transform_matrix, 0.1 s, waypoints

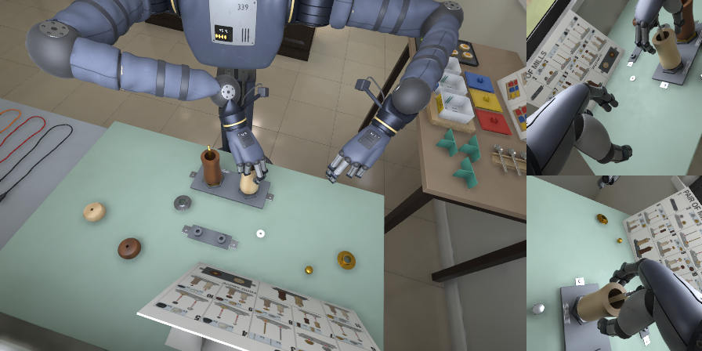R 437 62 129, 0 -1 -100, 82 57 -1, 58, tips 15 10 124, 24 83 125, 6 84 125, -10 40 65, -22 39 59. L 472 298 193, 0 0 -100, -64 77 0, 66, tips 15 -6 124, 24 -87 125, 7 -87 126, -10 -40 66, -21 -39 60. Base. Camera 847 41 711, -55 8 -83, 1 100 9
right matrix: -0.574 0.819 -0.004 0.437 0.819 0.574 -0.014 0.062 -0.009 -0.011 -1.000 0.129; gripper: 0.058; thumb: 0.015 0.010 0.124; index: 0.024 0.083 0.125; middle: 0.006 0.084 0.125; ring: -0.010 0.040 0.065; little: -0.022 0.039 0.059
left matrix: -0.771 -0.637 0.001 0.472 -0.637 0.771 0.003 0.298 -0.002 0.002 -1.000 0.193; gripper: 0.066; thumb: 0.015 -0.006 0.124; index: 0.024 -0.087 0.125; middle: 0.007 -0.087 0.126; ring: -0.010 -0.040 0.066; little: -0.021 -0.039 0.060
base: 0.000 0.000 0.000

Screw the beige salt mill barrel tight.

right matrix: -0.750 0.661 -0.002 0.438 0.661 0.750 -0.003 0.062 0.000 -0.003 -1.000 0.130; thumb: 0.015 0.011 0.124; ring: -0.010 0.040 0.066; little: -0.021 0.039 0.060
left matrix: -0.775 -0.632 0.001 0.472 -0.632 0.775 -0.001 0.299 0.000 -0.001 -1.000 0.192; thumb: 0.016 -0.006 0.124; little: -0.021 -0.039 0.059
